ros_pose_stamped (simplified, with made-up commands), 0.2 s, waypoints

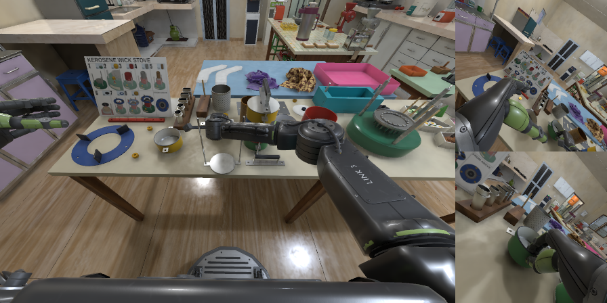R 644 62 61, 34 0 -94, 94 0 34, 0, tips 15 44 123, 24 55 125, 6 55 125, -10 42 56, -22 42 51. L 371 379 347, 69 -65 -31, -68 -74 4, 96, tips 15 12 123, 21 -106 124, 4 -106 125, -13 -107 122, -28 -104 102. Base. Camera 99 4 542, 65 1 -76, 1 -100 0
right_pose: {position: {x: 0.6439, y: 0.0622, z: 0.0609}, orientation: {x: 0.698, y: 0.696, z: 0.121, w: 0.120}}
right_gripper: {position: 0.0000}
right_thumb: {thumb_x: 0.0147, thumb_y: 0.0441, thumb_z: 0.1234}
right_index: {index_x: 0.0239, index_y: 0.0552, index_z: 0.1253}
right_middle: {middle_x: 0.0064, middle_y: 0.0552, middle_z: 0.1251}
right_ring: {ring_x: -0.0102, ring_y: 0.0421, ring_z: 0.0559}
right_little: {little_x: -0.0220, little_y: 0.0416, little_z: 0.0509}
left_pose: {position: {x: 0.3707, y: 0.3788, z: 0.3468}, orientation: {x: 0.759, y: -0.284, z: 0.540, w: 0.227}}
left_gripper: {position: 0.0960}
left_thumb: {thumb_x: 0.0150, thumb_y: 0.0120, thumb_z: 0.1231}
left_index: {index_x: 0.0211, index_y: -0.1056, index_z: 0.1242}
left_middle: {middle_x: 0.0039, middle_y: -0.1062, middle_z: 0.1253}
left_ring: {ring_x: -0.0126, ring_y: -0.1069, ring_z: 0.1215}
left_little: {little_x: -0.0282, little_y: -0.1044, little_z: 0.1022}
base: {forward: 0.0000, left: 0.0000, turn_left: 0.000}

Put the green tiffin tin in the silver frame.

right_pose: {position: {x: 0.6440, y: 0.0621, z: 0.0876}, orientation: {x: 0.698, y: 0.695, z: 0.122, w: 0.121}}
right_gripper: {position: 0.0001}
right_thumb: {thumb_x: 0.0226, thumb_y: 0.0885, thumb_z: 0.0909}
right_index: {index_x: 0.0177, index_y: 0.0295, index_z: 0.1114}
right_middle: {middle_x: 0.0040, middle_y: 0.0301, middle_z: 0.1081}
right_ring: {ring_x: -0.0106, ring_y: 0.0424, ring_z: 0.0556}
right_little: {little_x: -0.0216, little_y: 0.0418, little_z: 0.0505}
left_pose: {position: {x: 0.3707, y: 0.3787, z: 0.3468}, orientation: {x: 0.759, y: -0.285, z: 0.540, w: 0.226}}
